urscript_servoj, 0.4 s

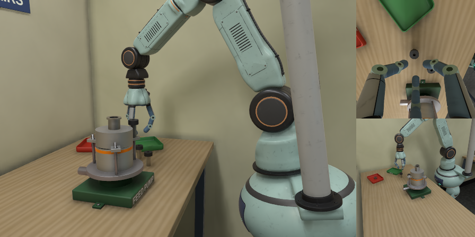R joints 13 12 108 4 50 -164, 415 -95 115, -1 1 -100, -86 51 1, 37, tips 0 -27 147, 23 13 147, -23 14 147. Torso joints 165. Base. Camera 26 799 356, 25 -95 -20, -97 -26 0
servoj([0.2262, 0.2023, 1.8855, 0.0611, 0.8778, -2.8686])
rq_move(188)
set_thumb([0.000, -0.027, 0.147])
set_index([0.023, 0.013, 0.147])
set_middle([-0.023, 0.014, 0.147])
set_torso([0.165])
set_base([0.000, 0.000, 0.0000])

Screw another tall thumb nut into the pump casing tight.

servoj([0.2464, 0.2344, 1.8878, 0.0642, 0.8332, -2.8570])
set_index([0.022, 0.013, 0.146])
set_middle([-0.022, 0.013, 0.147])
set_base([0.000, 0.000, 0.0005])
